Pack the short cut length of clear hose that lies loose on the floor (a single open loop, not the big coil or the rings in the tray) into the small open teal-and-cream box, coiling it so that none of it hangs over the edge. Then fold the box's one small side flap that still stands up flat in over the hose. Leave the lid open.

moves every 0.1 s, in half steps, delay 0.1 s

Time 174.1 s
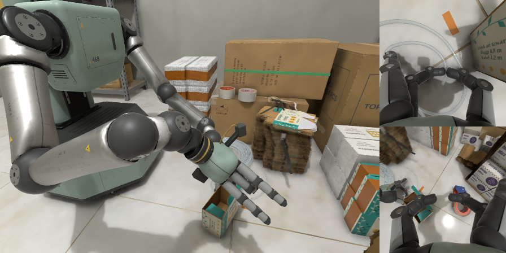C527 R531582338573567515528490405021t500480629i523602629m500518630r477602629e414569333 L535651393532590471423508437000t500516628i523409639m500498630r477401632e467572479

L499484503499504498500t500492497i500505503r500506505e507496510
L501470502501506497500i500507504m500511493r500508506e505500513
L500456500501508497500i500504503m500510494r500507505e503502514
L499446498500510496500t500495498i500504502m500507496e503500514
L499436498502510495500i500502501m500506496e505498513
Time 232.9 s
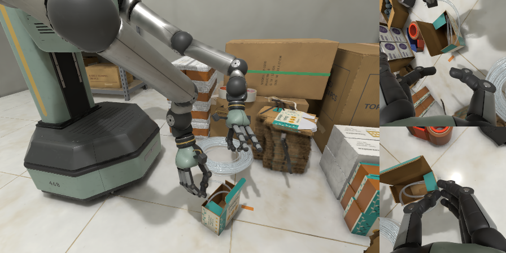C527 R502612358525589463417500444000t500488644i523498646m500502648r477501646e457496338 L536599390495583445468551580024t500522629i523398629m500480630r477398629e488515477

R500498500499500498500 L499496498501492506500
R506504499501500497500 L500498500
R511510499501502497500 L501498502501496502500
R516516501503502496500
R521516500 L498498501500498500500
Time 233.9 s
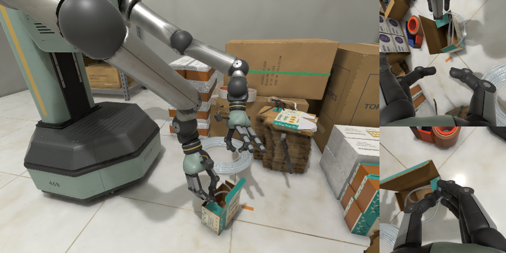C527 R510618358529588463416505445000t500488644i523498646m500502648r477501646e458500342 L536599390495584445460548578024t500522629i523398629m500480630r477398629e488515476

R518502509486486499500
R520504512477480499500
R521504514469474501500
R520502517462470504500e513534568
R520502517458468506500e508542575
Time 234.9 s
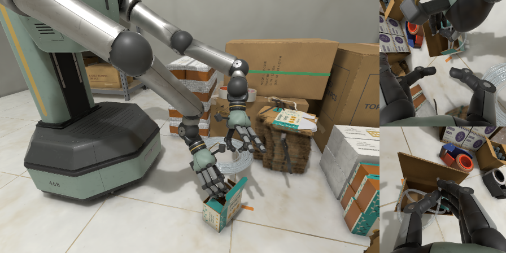C527 R520620364544563437447461424000t500488644i523498646m500502648r477501646e462514371 L536599390495584445460548578024t500522629i523398629m500480630r477398629e488515476

Rt500502499i500501500m500496498
hold
hold
R498492501499496503500
R496486505500492504500
R497484506500490504500
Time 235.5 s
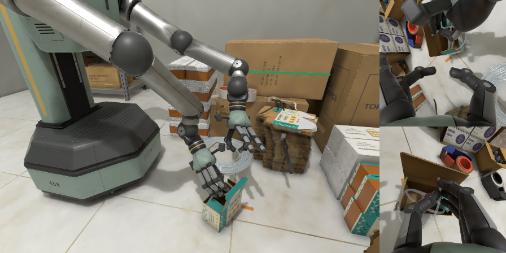C527 R520619365545563437450460424000t500488644i523498646m500502648r477500645e463514371 L536599390495584445460548578024t500522629i523398629m500480630r477398629e488515476

R498488508498490505500
R501492506498490505500
R504494507500488504500e499494485
R505500509500488504500e496498484
R506506508497486504500e498500492
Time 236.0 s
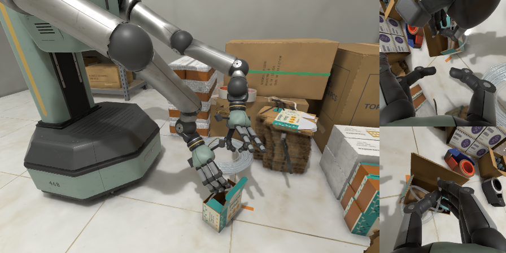C527 R520617367548565442460457419000t500488644i523498646m500502648r477500645e464510367 L536599390495584445460548578024t500522629i523398629m500480630r477398629e488515476

R509512509497484504500e499502498
R514514509497484504500e498502501
R514516509498484501500e499504503
R512518510500484500500e498504501
R508514507502486499500e497500490
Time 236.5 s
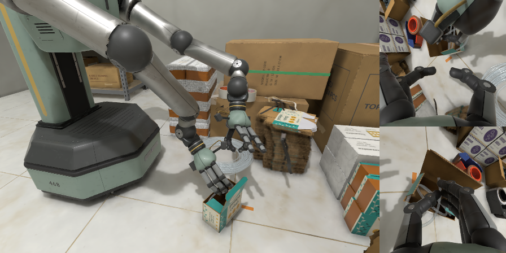C527 R524622370555565448474455415000t500488644i523498646m500502648r477501645e463511366 L536599390495584445460548578024t500522629i523398629m500480630r477398629e488515476

R505508504507490496500r500500501e497496481
R498504501517500489500t500501500i500504501m500500499r500504501e489498458
R496496497530512480500t500498500i500511501m500508499r500510501
R491494496545524474500t500496501i500515501m500510500r500513501
R491492496550532471500t500502500i500507500m500505499r500505500
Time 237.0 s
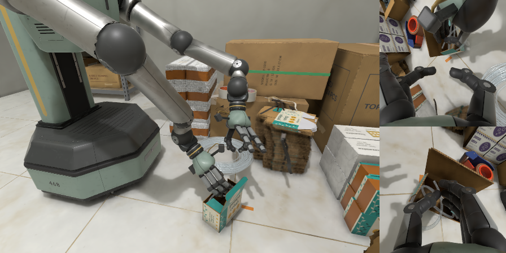C527 R524622370562567459464478409002t500487644i523506646m500507646r477508646e461509355 L536599390495584445460548578024t500522629i523398629m500480630r477398629e488515476

R491492496544530477500t500499500i500506500m500505500r500504500e476498447
R489492497535524481500t500499500i500503500m500503500r500502500
R489490497521514489500t500495500i500506500m500507500r500506500
R489490497t500498500i500502500m500502500r500502500
R491490496t500496500i500504500m500504500r500504500
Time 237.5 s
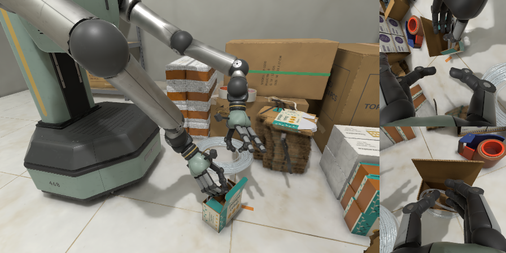C527 R521620369565568466447508416012t500484645i523514646m500514646r477514647e456508345 L536599390495584445460548578024t500522629i523398629m500480630r477398629e488515476

R490490494499500503500t500498500i500502500m500502500r500502500
R489490492500502504500t500495500i500505500m500505500r500505500
R488490490498502505500t500498500i500502500m500502500r500502500
R486488491497504506500t500495500i500504500m500504500r500504500
R486488491497504506500i500503500m500503500
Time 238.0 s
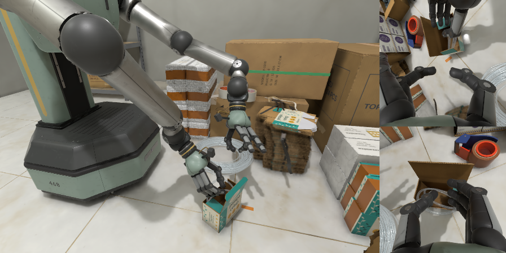C527 R518618367561570464445505417019t500481645i523518646m500518646r477518647e455507342 L536599390495584445460548578024t500522629i523398629m500480630r477398629e488515476

Rt500497500
hold
R500498500
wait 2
Lt500506507i500503503m500494506r500504503
Lt500520515i500512509m500477515r500512509
Lt500540518i500522515m500458517r500518513
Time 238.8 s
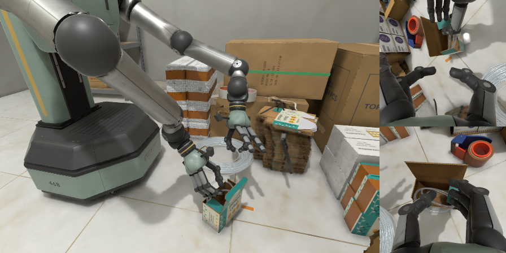C527 R517617366560571463444503417025t500478645i523520646m500520646r477520647e454507341 L536599390495584445460548578030t500524632i523399630m500477634r477400632e488515476

Lt500544511i500524514m500454509r500521511
Lt500536503i500518510r500514507
Lm500484498
Lt500510498i500504502m500494499r500503501
Lr500502500
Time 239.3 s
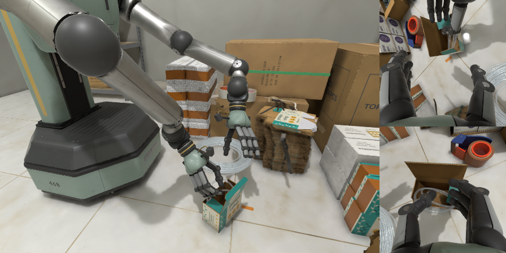C527 R517617366560571463444503417025t500478645i523520646m500520646r477520647e454507341 L536599390495584445460548578125t500571646i523424646m500429647r477424646e488515476

R498494501 Lt500500499i500503500m500502500r500503500
R497480499 L498496501t500498500i500502500r500502500
R499466498501500502500 L496494502499498498500t500492503i500505502m500505502r500504502
R496462497 Lt500499500i500501500m500502500r500502500
R496464500503498501500 L495496503501500497500t500497499i500504499m500504499r500504499
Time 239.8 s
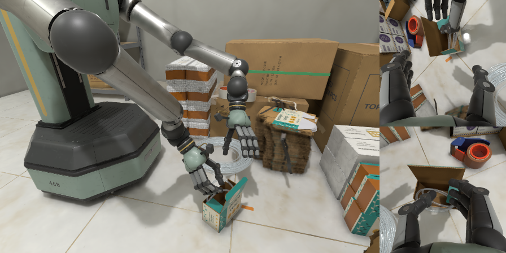C527 R517614366560571463444503417025t500478645i523520646m500520646r477520647e454505338 L536599390495584445459548577126t500572646i523428647m500429647r477428647e488516478

R495470496 L493496504500500496500i500502499m500503499r500502499
R493476495504498500500 L492498506500498496500t500497498i500503499m500503499r500503499
R486482491508498502500 L491498505503496496500i500504500m500505500r500504500
R479486486512494505500 L488498504503496494500t500496500i500506500m500505500r500506500
R470490477514490506500 L485500506505494493500m500505500
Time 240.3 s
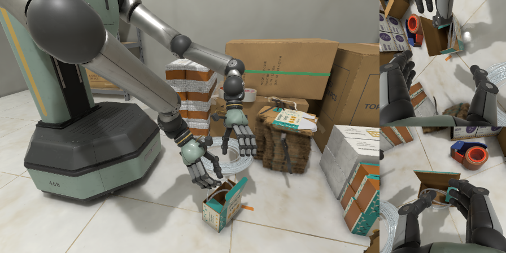C527 R514606365559574468446507416025t500478645i523520646m500520646r477520647e451497330 L534598391500584446460549577114t500568645i523435647m500436647r477435647e486521484

R464490471517488507500e458464443 L480500506505490493500t500495500i500505500m500505500r500505500
R462492470517488507500e442476438 L479500507507490492500t500493500m500505500r500504500
R463494472517488507500e438484442 L478500505507490492500t500490500i500505500m500505500r500505500
R468500474516488505500e437492450 L478502501506492490500t500491500m500505500r500504500
R473504474515488503500e437502459 L473508496506492490500t500492500i500505500m500505500r500505500
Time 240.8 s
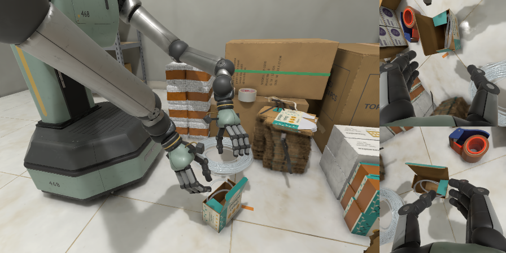C527 R505604358557581487455518413025t500478645i523520646m500520646r477520647e436491315 L529599392511587452457548576098t500559645i523442647m500443646r477442647e482527491

R475510475514488504500e442508467 L471508493506490490500t500493500i500507500m500506500r500504500
R478514475511490503500e450508474 L469510489506492490500t500493500i500505500m500506500r500505500
R481516481510492502500e465510485 L472512485504494491500t500494500i500507500m500506500r500507500
R485514485508492502500 L474512485504494491500t500494500m500506500
R492508489507496501500 L479510486505496493500t500494500i500507500m500506500r500507500
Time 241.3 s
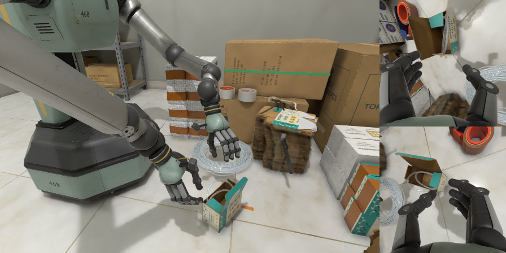C527 R499608352555583501463526411025t500478645i523520646m500520646r477520647e424492308 L522602389522588458455547576081t500550645i523450647m500451646r477449647e478531491

R495506491505498502500 L485510488503498494500t500494500m500505500r500505500
R494506494 L486510487502500495500t500494500i500504500m500505500r500505500
R497504495503500501500 L487510489503500496500t500494500i500505500m500505500r500506500
R498504496 L490510490t500493500m500505500
R499502498502500499500 L490510490501498497500t500496500i500505500m500505500r500505500
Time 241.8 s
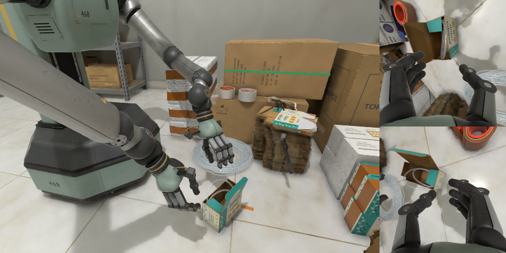C527 R497610350554584506464529411025t500478645i523520646m500520646r477520647e423493308 L518605386526588461456547577068t500543645i523456647m500458646r477456647e476532489

R498500501 L494506494t500496500i500505500m500505500r500505500
Li500505500r500505500
Li500501500m500501501r500501500
Lt500490498i500504499m500505499r500504499
L498500501499502498500t500498500i500503500m500502500r500503500
